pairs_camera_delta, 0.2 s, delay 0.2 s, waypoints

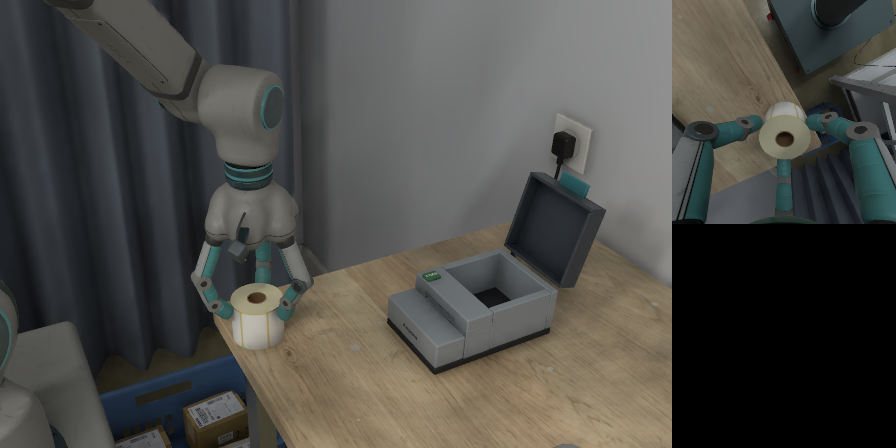R -107 100 1018, 0 86 51, -84 -28 47, 70, tips 0 -45 179, 39 22 179, -38 22 179. Camera 668, 0 -86 -51

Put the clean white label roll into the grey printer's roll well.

position x=+0 y=-5 z=-3 grip=-19 thumb thumb_x=+0 thumb_y=+27 thumb_z=-10 index index_x=-32 index_y=-18 index_z=-15 middle middle_x=+32 middle_y=-18 middle_z=-15
